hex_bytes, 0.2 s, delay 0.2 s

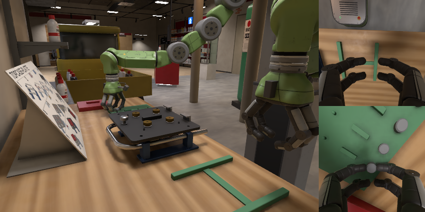R -220 296 937, 0 100 0, -45 0 -89, 17, tips 18 -17 130, 18 16 130, -18 12 127, -18 -11 127. L 238 189 377, 0 100 0, 47 0 -88, 24, tips 18 20 131, 18 -20 131, -18 -20 131, -18 20 130. Base. Camera 302, 0 28 96, 100 0 0

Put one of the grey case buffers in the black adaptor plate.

98996870E800800800FBF8008127FA8007E87FB8007EA8038008158037FD807804800800800CEB800800800800800800800800800800800800800800800
